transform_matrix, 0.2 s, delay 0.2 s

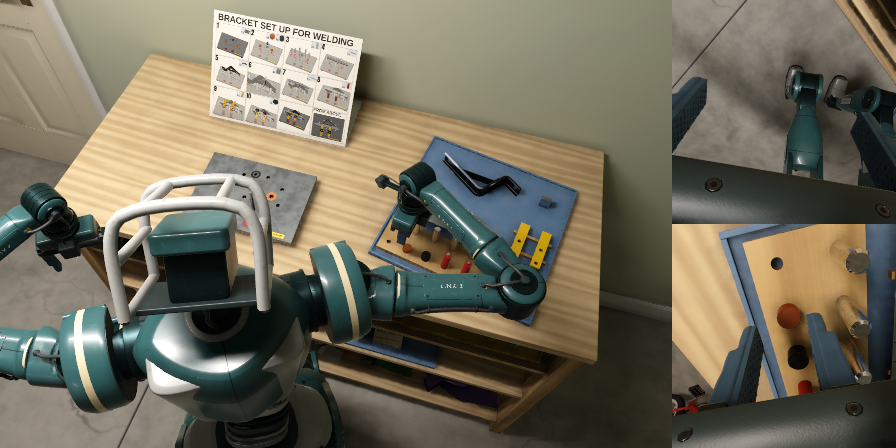R 245 -442 93, 0 1 -100, 72 -70 0, 35. L 347 269 157, 0 0 -100, 0 -100 0, 110. Base. Camera -363 -70 1200, 52 -17 -84, -29 -96 1
right matrix: 0.696 0.718 0.003 0.245 0.718 -0.696 0.005 -0.442 0.006 -0.002 -1.000 0.093; gripper: 0.035
left matrix: 1.000 0.000 0.001 0.347 0.000 -1.000 -0.001 0.269 0.001 0.001 -1.000 0.157; gripper: 0.110
base: 0.000 0.000 0.000

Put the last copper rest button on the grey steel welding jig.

right matrix: 0.703 0.711 -0.002 0.237 0.711 -0.703 0.001 -0.452 -0.001 -0.002 -1.000 0.041
left matrix: 1.000 0.000 0.000 0.347 0.000 -1.000 0.000 0.270 0.000 0.000 -1.000 0.156
